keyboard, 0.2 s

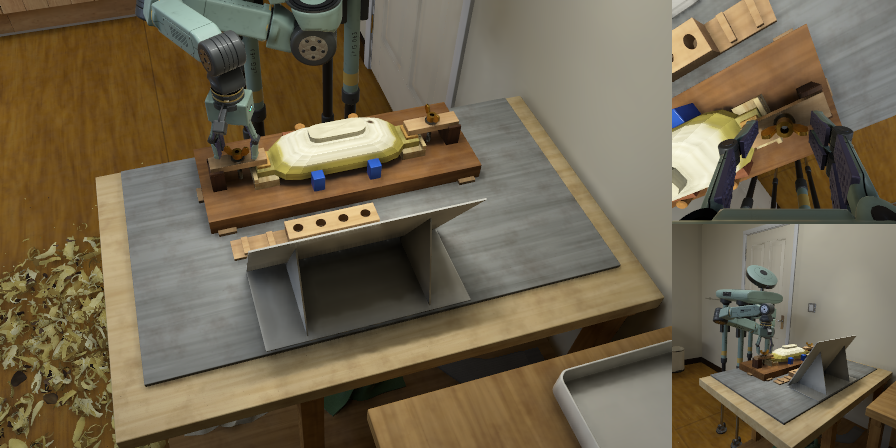R -205 980 1004, 0 100 0, -99 0 17, 65. Base. Camera 1120, 1 78 63, 100 -1 0

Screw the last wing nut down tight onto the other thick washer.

> a1 w1 q25
